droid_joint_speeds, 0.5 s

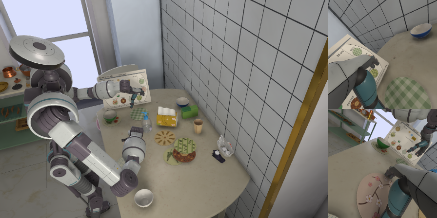R joints 46 36 -76 109 57 -48 -24, 423 59 7, 2 2 -100, 4 100 2, 119, tips 22 -31 142, 30 145 144, 6 147 145. L joints 12 41 -11 114 8 -89 65, 563 425 104, -2 0 -100, -72 -70 2, 119, tips 21 38 137, 30 -153 138, 6 -153 139. Torso joints 555. Base. Camera 228 -1295 1441, 24 73 -64, 94 -35 -4

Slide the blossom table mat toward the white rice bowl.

[0.09, 0.25, 0.09, -0.19, 0.59, 0.04, -0.63, 0.00, 0.000, 0.000, 0.000, 0.000, 0.000, 0.000, 0.000, 0.000, 0.000, 0.00, 0.00, 0.00, 0.00, 0.00, 0.00, 0.00, 0.00, 0.000, 0.000, 0.000, 0.000, 0.000, 0.000, 0.000, 0.000, 0.000, 0.000, 0.000, 0.000, 0.000]
